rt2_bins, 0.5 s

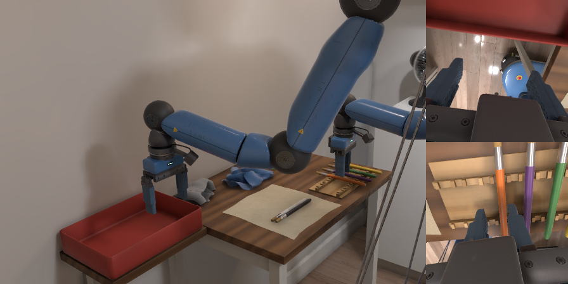R 381 -232 57, 0 0 -100, 13 -99 0, 31. L 504 409 156, 0 0 -100, 0 -100 0, 94. Base. Camera -393 1121 702, 67 -66 -33, -71 -70 -5

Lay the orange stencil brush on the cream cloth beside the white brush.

0 128 121 107 129 128 113 171 128 128 128 128 128 128 0 128 128 128
